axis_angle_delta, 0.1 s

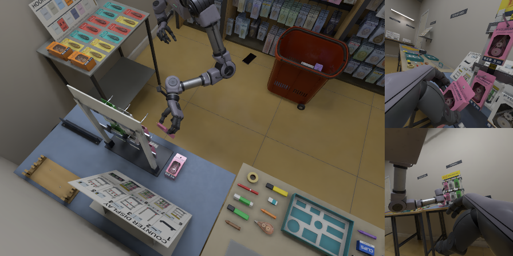R 79 -39 54, -15 87 -47, 77 40 50, 64, tips 15 7 124, 24 86 125, 5 86 126, -11 40 66, -27 38 60. L 426 533 109, 78 33 -53, 25 -94 -23, 50, tips 15 -12 124, 23 -77 125, 5 -77 125, -12 -42 56, -28 -40 51. Base. Camera 589 1050 1072, -25 -41 -88, -85 53 -1

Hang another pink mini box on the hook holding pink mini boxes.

right position: 0.0 0.0 0.0; gripper: 6.4; thumb: 0.0 0.0 0.0; index: 0.0 0.0 0.0; middle: 0.0 0.0 0.0; ring: 0.0 0.0 0.0; little: 0.0 0.0 0.0
left position: 0.2 -0.3 0.5; rotation: -0.20 -0.82 0.53 9.4; gripper: 3.6; thumb: 0.1 -1.4 -0.2; index: -0.1 0.8 -0.1; middle: 0.0 0.8 -0.2; ring: 0.0 0.0 0.0; little: 0.0 0.0 0.0
